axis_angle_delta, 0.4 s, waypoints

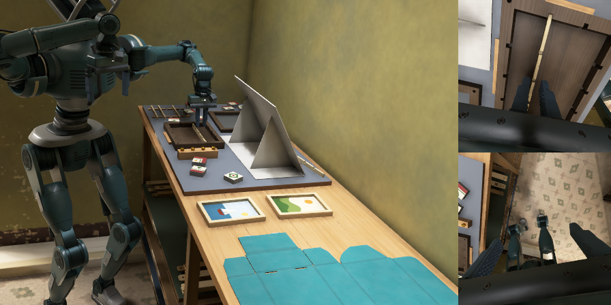R 398 -125 1175, 0 0 -100, 0 -100 0, 110. L 284 393 947, 0 0 -100, -49 -87 0, 17. Base. Camera 1571 -918 1590, -60 70 -38, 73 67 8

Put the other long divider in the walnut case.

right position: 0.0 0.0 0.0
left position: 0.0 0.0 0.1; rotation: -0.24 0.97 -0.07 0.2
base: 0.2 -0.1 -0.1
